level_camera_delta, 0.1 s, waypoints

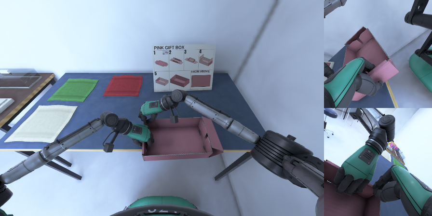R -79 488 348, -25 97 1, -97 -25 3, 0, tips 14 39 124, 21 48 125, 4 49 124, -12 51 122, -27 53 110. L -83 549 255, 4 100 -1, -100 4 0, 3, tips 15 -38 123, 20 -57 124, 4 -57 124, -12 -56 120, -27 -57 108. Base. Head 0 44. Camera 576, 0 74 67, 100 0 0

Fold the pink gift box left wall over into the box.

R499510501500500499500t500504499i500501500m500500500r500500500l500500500 L499507500500499500497t500484494i502509497m500503499r501504498l500499501 B500500500 E501500
